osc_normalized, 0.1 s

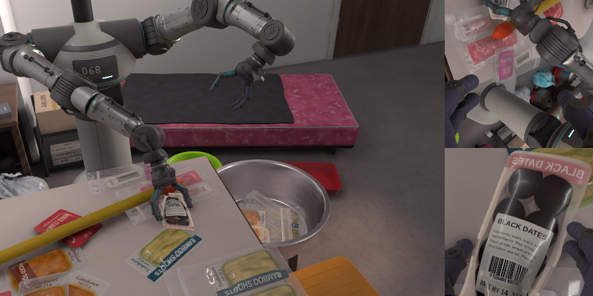R 495 89 566, 61 12 -79, 28 -96 7, 69, tips 0 -40 96, 8 40 97, -8 39 97. L 405 246 779, -5 -69 -72, -16 -71 69, 58, tips 0 35 96, 8 -34 97, -8 -34 97. Camera 1243 -89 1242, -77 30 -55, 36 93 1

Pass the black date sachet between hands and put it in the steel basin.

[0.000, 0.000, 0.000, 0.000, 0.000, 0.000, -0.44, 0.000, 0.009, 0.000, 0.000, -0.006, 0.000, 0.000, -0.007, 0.000, 0.000, 0.000, 0.000, 0.000, 0.000, 0.000, -0.39, 0.000, 0.000, 0.000, 0.000, 0.000, 0.000, 0.000, 0.000, 0.000]
